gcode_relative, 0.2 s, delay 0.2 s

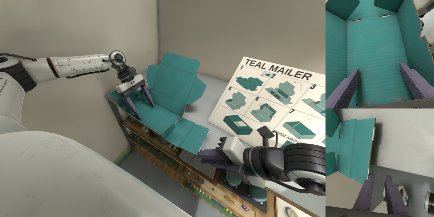R 342 -18 807, 11 55 -83, -11 -82 -56, 24. L 436 298 819, -7 -50 -86, -99 14 0, 90. Base. Head 28 46. Camera 139 37 1225, 61 33 -72, 48 -88 0

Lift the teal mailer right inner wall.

T1 G91 G1 X4.2 Y26.1 Z32.4 A-0.3 B-3.2 C-2.0 S24.0
